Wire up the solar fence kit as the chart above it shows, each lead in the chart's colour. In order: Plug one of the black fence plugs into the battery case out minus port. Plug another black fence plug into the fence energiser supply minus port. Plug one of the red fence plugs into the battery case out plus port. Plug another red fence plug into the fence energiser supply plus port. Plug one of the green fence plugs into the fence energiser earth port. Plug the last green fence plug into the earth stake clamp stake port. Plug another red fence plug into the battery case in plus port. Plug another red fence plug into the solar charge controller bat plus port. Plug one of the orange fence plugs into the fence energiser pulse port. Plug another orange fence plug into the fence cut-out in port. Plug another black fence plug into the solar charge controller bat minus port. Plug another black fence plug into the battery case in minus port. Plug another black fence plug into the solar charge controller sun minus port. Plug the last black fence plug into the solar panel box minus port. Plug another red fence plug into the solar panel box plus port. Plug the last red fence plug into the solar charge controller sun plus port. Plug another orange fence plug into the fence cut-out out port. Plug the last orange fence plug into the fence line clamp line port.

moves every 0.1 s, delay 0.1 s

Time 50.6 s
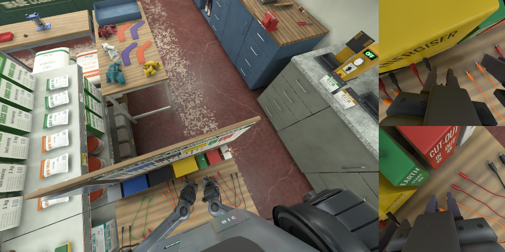C569 R535748242509593535597500475026e590644195 L503748238509593534597500474026e441651168

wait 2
B500503499
B500510499
B500520500
B500530500
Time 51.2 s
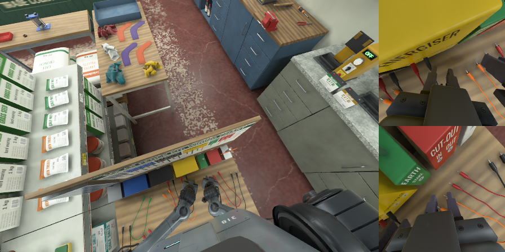C569 R535748243509593535597500475026e588644195 L503748238509593534597500474026e439651168

B500539500
B500547500
B500554499
B500560499
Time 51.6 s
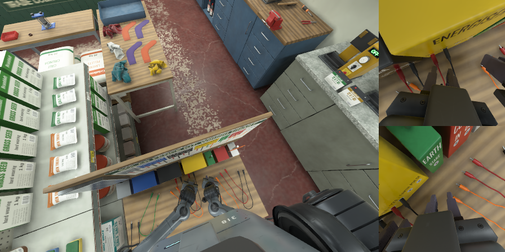C569 R535748243509593535597500475026e587644194 L503748238509593534597500474026e437651167

B500563499
B500565500
B500566500
B500565499
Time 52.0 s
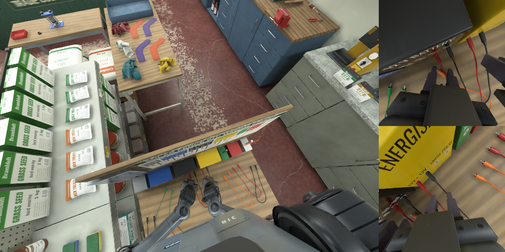C569 R535748242509593535597500475026e590644195 L503748238509593534597500474026e441651168

B500561499
B500557499
B500551500
B500544500
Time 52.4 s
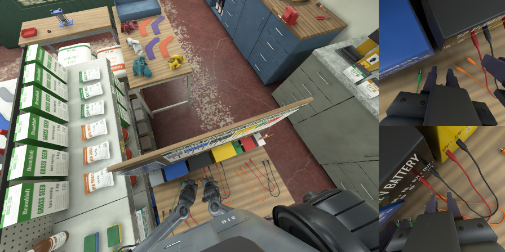C569 R535748242509593535597500475026e587644194 L503748238509593534597500474026e438651167

B500535500
B500526499
B500516499
hold
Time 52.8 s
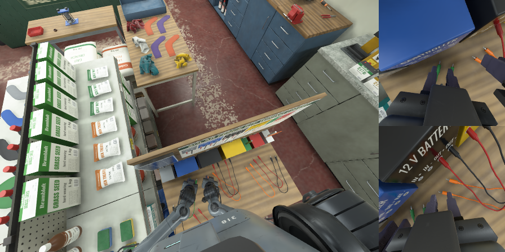C569 R534748242509593535597500475026e590644195 L502748238509593534597500474026e441651168

hold
hold
hold
hold
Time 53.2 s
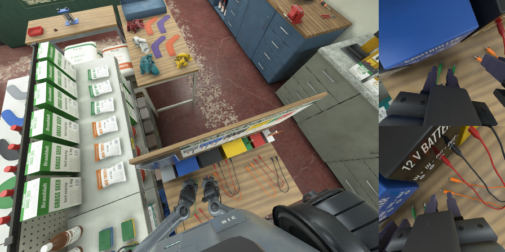C569 R535748242509593535597500475026e590644195 L503748238509593534597500474026e441651168

hold
hold
L500514500
L500527499
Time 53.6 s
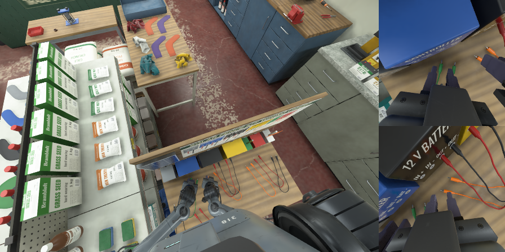C569 R535748242509593535597500475026e590644195 L503750238509594534597500474026e442651169

L501532499500500499500
L500532500
L499525500
L500515500
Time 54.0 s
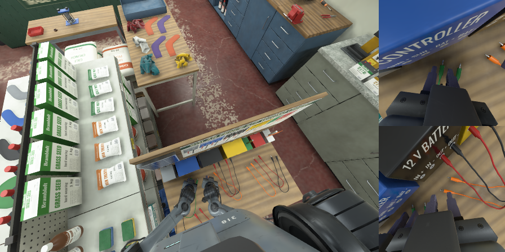C569 R535748242509593535597500475026e590644195 L503764238510593534597500474026e448652174

L500507499
L500502500
hold
L500500500500500500474
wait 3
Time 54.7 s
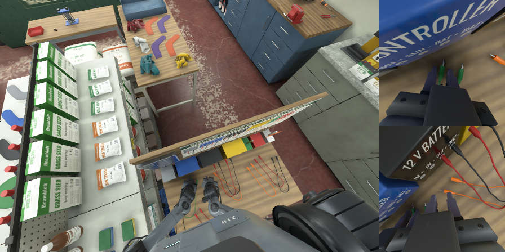C569 R535748242509593535597500475026e590644195 L503765238510593534597500474026e449652175

hold
hold
hold
hold
L499494500
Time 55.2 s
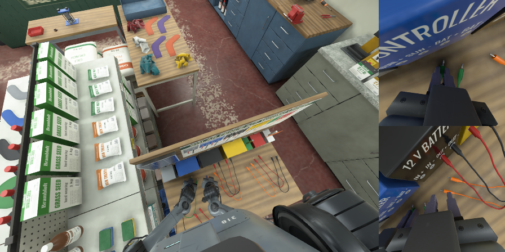C569 R535748242509593535597500475026e590644195 L503765238510593534597500474011e449652175

L496481499
R492500497 L486475495
R479500492 L472477489
R467500488 L463481487e462490480
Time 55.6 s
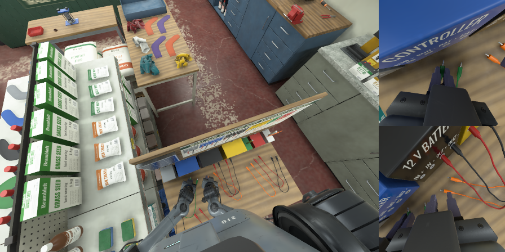C569 R532748242509593535597500475026e586645195 L499757236510593534597499474011e439650167

R461500486 L463485487e464489483
R465500489 L472490490
R476500492 L482494494
R488500495 L491497497
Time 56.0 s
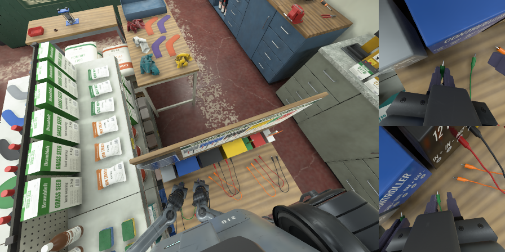C569 R516748236509593535597500475026e573646194 L484751231510593534597500474011e427646161

R494500498 L496498498
R496500499 L497499499
L498500500
L500500500
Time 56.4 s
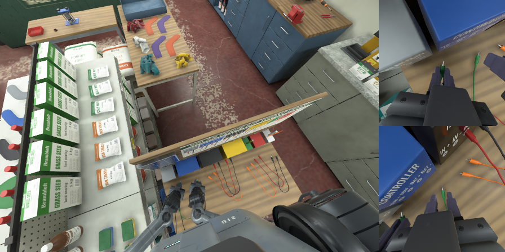C569 R514748235509593535597500475026e571646194 L482750230509593534597500474011e426645160

hold
hold
hold
R500514499499501500500
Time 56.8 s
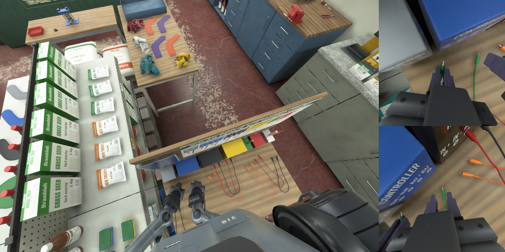C569 R514748235509593535597500475026e571646194 L482750230510593534597500474011e426645160

R501528499
R500532500500501501500
R500531500
R500525499
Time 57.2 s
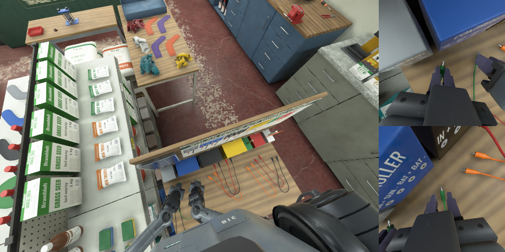C569 R515761235509593534596500473026e564648197 L482750230509593534597500474011e426645160

R499516500
R500507500
hold
hold
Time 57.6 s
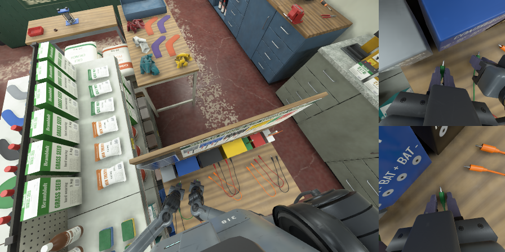C569 R514765235509594534596500473026e561648199 L482750230510593534597500474011e426645160

R501501500500500500474
hold
hold
hold
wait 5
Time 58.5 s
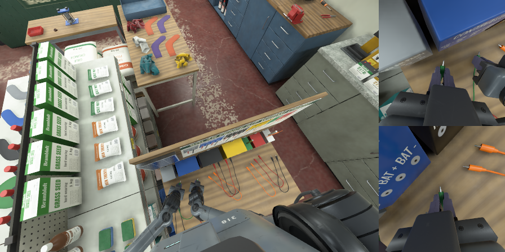C569 R515765235509594534596500473011e562648199 L482750230510593534597500474011e426645160

hold
R499499501 L500499499
R499487501e511499497 L502492495499496500500
R501473499500499500500e522498492 L506485491498492501500
R507464496498495500500 L510481487496489501500
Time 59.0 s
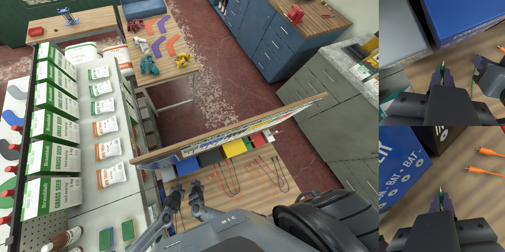C569 R515757235508594534597500475011e567648197 L484746227506594533598500482011e427645158

R512461494497491500500 L511478484496488501500
R516462491496487501500 L511475484496487501500
R518465489495485501500 L511475483495487501500
R520467489495484500500 L512475483495487500500
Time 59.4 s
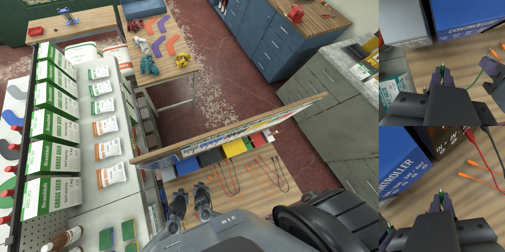C569 R521743231502596529600500492011e587644193 L488736221500596527600500499011e431644153

R520467490495484500500e544487505 L511475483496486500500
R520467489495484500500 L511476483496486500500e511502499
R521468489495484499500 L512476484495487500500
R520469490495485498500 L509477486496488500500
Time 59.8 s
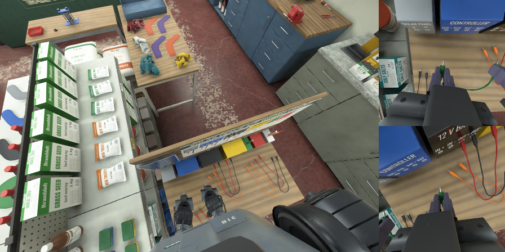C569 R530728226496598521599500516011e605638195 L493725213496598520598499520011e436644151

R518470491495486499500 L509480487496489500500
R514478493496489499500 L507485490497492500500
R509487496498493499500 L505490494498495500500e515500496
R503494497 L501496497499497500500
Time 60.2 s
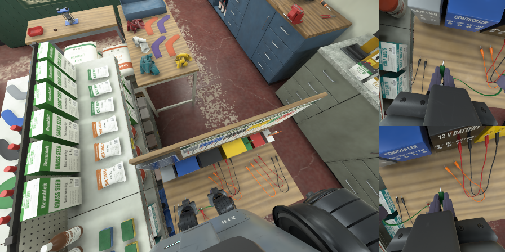C569 R536718223495599515595500533011e615633198 L497718209495599515595500533011e443645151

hold
hold
hold
hold
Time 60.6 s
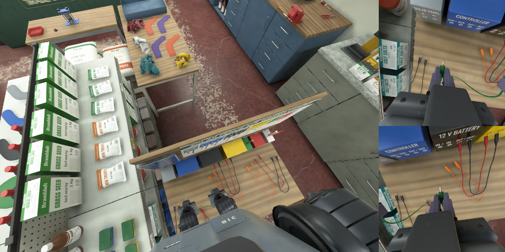C569 R536718223495599515594500533011e615633198 L497718208495599515594500534011e443645150

hold
B500498500
B500492500
B500484500
B500475500
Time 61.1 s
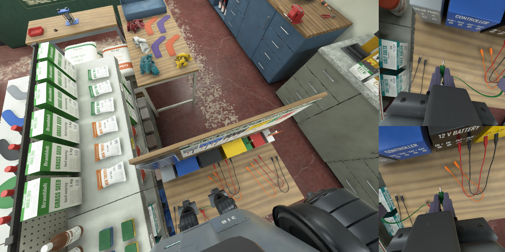C569 R536718223495599515595500533011e615633198 L496718208495599515594500534011e443645150

R501500500499499500500 B500467500
B500460500
R501499501500500500500 B500454501
B500448501
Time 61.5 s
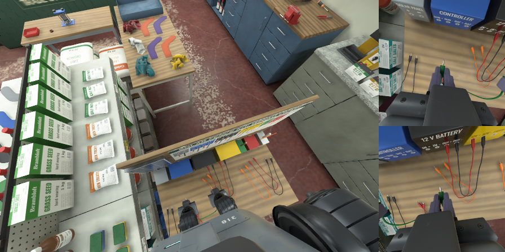C569 R536718223495599514594500533011e615633198 L496718208495599515594500534011e443645150

B500443500
R501500500 B500438500
B500435500
B500433501
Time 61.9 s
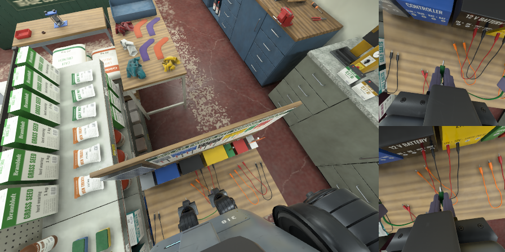C569 R536718223495599514594500533011e618633199 L497718208495599515594500534011e447645151

B500432501
B500432500
B500432500
B500434500
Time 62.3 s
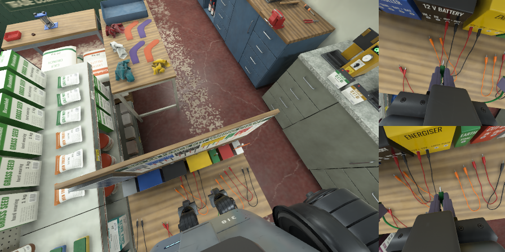C569 R536718223495599514594500533011e618633199 L497718209495599515594500534011e447645151

B500437501
B500442501
B500447500
B500452500
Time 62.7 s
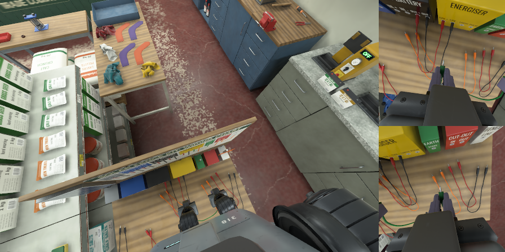C569 R537718223495599514594500533011e615633198 L497718209495599515594500534011e443645150

B500458500
B500466500
B500473500
B500481500
